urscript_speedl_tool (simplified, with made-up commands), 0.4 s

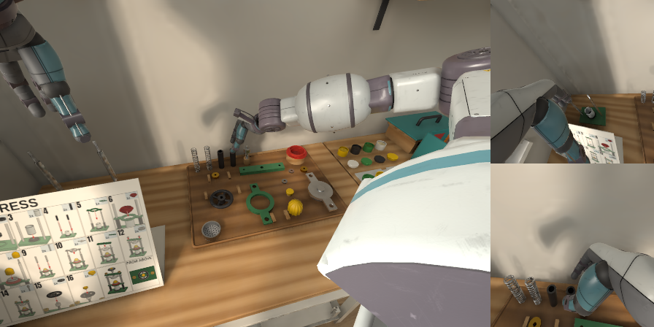R -46 518 699, -46 89 -2, -4 0 100, 25, tips 21 26 153, 22 89 155, 9 54 93. L -303 183 322, 1 100 0, 78 0 -62, 119, tips 22 14 152, 30 -130 154, 6 -130 154. Base. Head -52 42. Camera 638, 0 66 75, 100 0 0

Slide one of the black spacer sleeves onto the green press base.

right: speedl(in_tool([-0.009, 0.000, 0.015, 0.00, 0.00, 0.00]), a=5)
right: rq_move(202)
right: set_thumb([0.000, 0.000, 0.000])
right: set_index([0.000, 0.000, 0.000])
right: set_middle([0.000, 0.000, 0.000])
left: speedl(in_tool([0.000, 0.000, 0.000, 0.00, 0.00, 0.00]), a=5)
left: rq_move(0)
left: set_thumb([0.000, 0.000, 0.000])
left: set_index([0.000, 0.000, 0.000])
left: set_middle([0.000, 0.000, 0.000])
set_base([0.000, 0.000, 0.000])
set_head([0.00, 0.00])
